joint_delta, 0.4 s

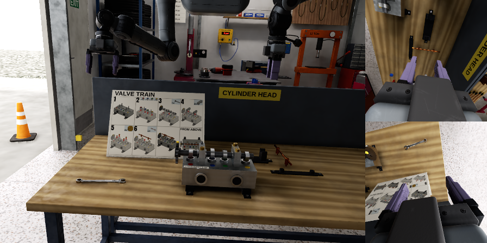R joints -3 -8 35 123 34 -102 -68, 356 -449 363, 34 0 -94, 1 -100 0, 94. L joints 89 51 -115 128 -69 -16 74, 326 232 373, 0 0 -100, -100 0 0, 46. Torso joints 715. Base. Camera 1454 -84 495, -96 -3 -28, -4 100 4

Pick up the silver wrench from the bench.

R500501499499500500501500 L500500500499500501500500 B622499499
